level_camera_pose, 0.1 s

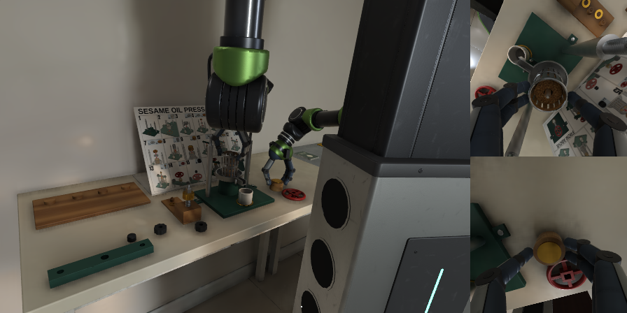R 184 387 929, 0 100 0, 92 0 38, 47, tips 0 -32 146, 12 32 147, -12 32 147. L 5 274 858, 1 100 0, -92 1 38, 56, tips 0 37 145, 12 -37 147, -12 -36 147. Base. Camera 1242, 2 31 95, 100 -8 0
R546597482500600500592500538047t500500500i500500500m500500500 L501568465501600500408501538056t500500500i500500500m500500500 B500500500

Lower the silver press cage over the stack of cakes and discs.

R546597482500600500592500538044t500501500i500499500m500499500 L499561465501600500407501537065t500504500i500496500m500496500
